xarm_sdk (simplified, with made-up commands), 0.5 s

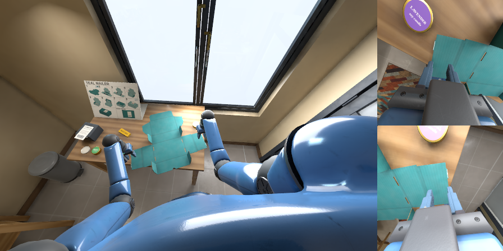R 515 -255 57, 0 9 -100, 0 -100 -9, 36. L 512 247 60, 1 -9 -100, 5 -99 9, 36. Base. Camera 99 -22 862, 54 -17 -82, -30 -95 0
right.set_servo_cartesian([515.0, -254.8, 57.2, -174.8, 0.3, 0.0])
right.set_gripper_position(326)
left.set_servo_cartesian([512.3, 246.6, 60.1, 175.0, 0.0, 3.1])
left.set_gripper_position(324)
base.move(0.0, 0.0, 0.0)

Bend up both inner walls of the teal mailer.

right.set_servo_cartesian([508.8, -261.1, 54.9, -175.1, 0.1, 0.0])
left.set_servo_cartesian([510.2, 252.7, 55.8, 174.8, 0.0, -0.2])
base.move(0.1, 0.0, 0.0)
